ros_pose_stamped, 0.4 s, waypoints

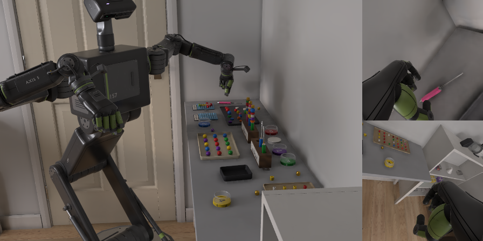R 388 -284 240, 1 1 -100, 99 16 1, 13, tips 17 27 106, 18 67 107, 7 44 74, -10 40 66, -21 39 60. L 8 766 49, -8 -14 -99, 51 -86 8, 31, tips 16 -15 109, 15 -79 110, 7 -44 74, -10 -40 66, -21 -39 59. Base. Camera 1296 -906 660, -66 67 -34, 72 69 -4
right_pose: {position: {x: 0.3882, y: -0.2843, z: 0.2395}, orientation: {x: -0.649, y: -0.761, z: -0.004, w: 0.000}}
right_gripper: {position: 0.0129}
right_thumb: {thumb_x: 0.0172, thumb_y: 0.0272, thumb_z: 0.1065}
right_index: {index_x: 0.0175, index_y: 0.0666, index_z: 0.1075}
right_middle: {middle_x: 0.0066, middle_y: 0.0437, middle_z: 0.0740}
right_ring: {ring_x: -0.0096, ring_y: 0.0400, ring_z: 0.0659}
right_little: {little_x: -0.0214, little_y: 0.0385, little_z: 0.0599}
left_pose: {position: {x: 0.0079, y: 0.7661, z: 0.0490}, orientation: {x: 0.963, y: 0.259, z: -0.056, w: 0.055}}
left_gripper: {position: 0.0314}
left_thumb: {thumb_x: 0.0161, thumb_y: -0.0151, thumb_z: 0.1093}
left_index: {index_x: 0.0154, index_y: -0.0790, index_z: 0.1104}
left_middle: {middle_x: 0.0066, middle_y: -0.0441, middle_z: 0.0740}
left_ring: {ring_x: -0.0101, ring_y: -0.0400, ring_z: 0.0658}
left_little: {little_x: -0.0212, little_y: -0.0389, little_z: 0.0592}
base: {forward: 0.0000, left: 0.0000, turn_left: 0.000}

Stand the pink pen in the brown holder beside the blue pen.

right_pose: {position: {x: 0.3884, y: -0.2842, z: 0.2396}, orientation: {x: -0.649, y: -0.761, z: -0.004, w: 0.001}}
right_gripper: {position: 0.0131}
right_thumb: {thumb_x: 0.0171, thumb_y: 0.0266, thumb_z: 0.1064}
right_index: {index_x: 0.0175, index_y: 0.0666, index_z: 0.1074}
right_middle: {middle_x: 0.0066, middle_y: 0.0438, middle_z: 0.0736}
right_ring: {ring_x: -0.0096, ring_y: 0.0406, ring_z: 0.0654}
right_little: {little_x: -0.0213, little_y: 0.0386, little_z: 0.0599}
left_pose: {position: {x: 0.0105, y: 0.7682, z: 0.0465}, orientation: {x: 0.946, y: 0.253, z: -0.192, w: 0.065}}
left_gripper: {position: 0.0112}
left_thumb: {thumb_x: 0.0174, thumb_y: -0.0291, thumb_z: 0.1062}
left_index: {index_x: 0.0179, index_y: -0.0675, index_z: 0.1080}
left_ring: {ring_x: -0.0102, ring_y: -0.0400, ring_z: 0.0660}
left_little: {little_x: -0.0208, little_y: -0.0389, little_z: 0.0592}
